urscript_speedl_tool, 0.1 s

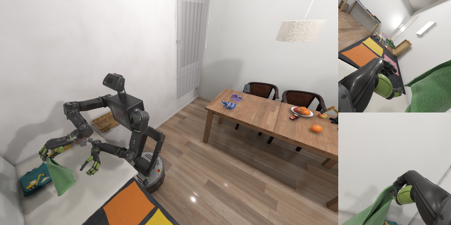R -678 580 416, -55 71 -44, -55 -71 -44, 0, tips 17 45 122, 20 60 126, 4 57 124, -12 53 121, -27 55 109. L -598 802 475, -38 9 -92, -92 0 38, 47, tips 15 -15 125, 21 -78 125, 4 -78 125, -12 -79 121, -27 -81 109. Base. Camera 1774, -2 58 81, 100 4 0

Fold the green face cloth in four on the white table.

speedl(in_tool([0.000, 0.000, 0.000, 0.00, 0.00, 0.00]), a=5) # right
rq_move(255) # right
set_thumb([0.000, 0.000, 0.000]) # right
set_index([0.000, 0.000, 0.000]) # right
set_middle([0.000, 0.000, 0.000]) # right
set_ring([0.000, 0.000, 0.000]) # right
set_little([0.000, 0.000, 0.000]) # right
speedl(in_tool([0.000, 0.000, 0.000, 0.00, 0.00, 0.00]), a=5) # left
rq_move(129) # left
set_thumb([0.000, 0.000, 0.000]) # left
set_index([0.000, 0.000, 0.000]) # left
set_middle([0.000, 0.000, 0.000]) # left
set_ring([0.000, 0.000, 0.000]) # left
set_little([0.000, 0.000, 0.000]) # left
set_base([0.000, 0.000, 0.00])
